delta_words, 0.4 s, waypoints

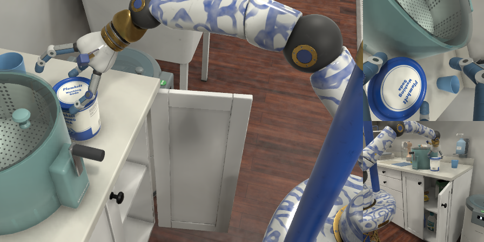R -258 602 673, -77 62 -16, -46 -35 82, 111, tips 0 -72 146, 47 28 147, -55 34 146. Camera 1654, 0 73 68, 100 -1 0

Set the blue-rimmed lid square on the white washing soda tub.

R right 0 tipleft 1 open 25t500492500i517510500m489505500
